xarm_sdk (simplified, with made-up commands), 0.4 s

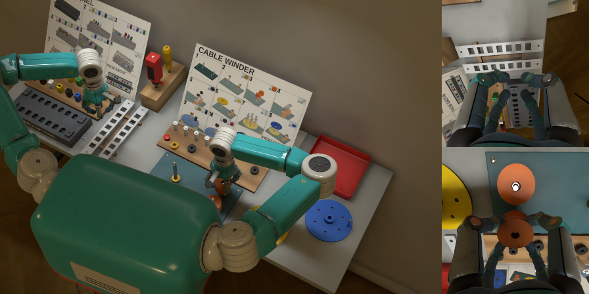R 367 -115 81, -1 -1 -100, 80 61 -1, 48, tips 0 -31 123, 31 0 122, 0 30 123, -30 0 123. L 410 326 185, -1 0 -100, -84 -54 1, 28, tips 0 21 123, 21 0 123, 0 -21 123, -21 0 123. Base. Camera -544 -460 1675, 53 21 -82, 37 -93 1
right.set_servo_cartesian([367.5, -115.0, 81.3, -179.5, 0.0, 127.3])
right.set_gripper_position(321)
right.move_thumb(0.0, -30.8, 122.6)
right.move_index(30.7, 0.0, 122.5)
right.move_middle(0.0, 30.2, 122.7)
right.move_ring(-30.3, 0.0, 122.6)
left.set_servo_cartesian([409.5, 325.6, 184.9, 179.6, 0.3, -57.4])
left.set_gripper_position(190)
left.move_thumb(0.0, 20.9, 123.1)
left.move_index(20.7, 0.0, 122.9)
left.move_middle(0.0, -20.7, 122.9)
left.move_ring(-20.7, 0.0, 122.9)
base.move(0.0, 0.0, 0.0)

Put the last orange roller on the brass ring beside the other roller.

right.set_servo_cartesian([368.3, -115.0, 78.0, -179.5, 0.1, 127.3])
right.set_gripper_position(222)
right.move_thumb(0.0, -17.9, 118.5)
right.move_index(12.8, -1.0, 115.6)
right.move_middle(0.0, 11.8, 116.0)
right.move_ring(-12.2, -1.0, 116.5)
left.set_gripper_position(191)
left.move_thumb(0.0, 20.2, 123.3)
left.move_index(21.0, 0.0, 123.0)
left.move_middle(0.0, -21.0, 123.0)
left.move_ring(-21.0, 0.0, 123.0)
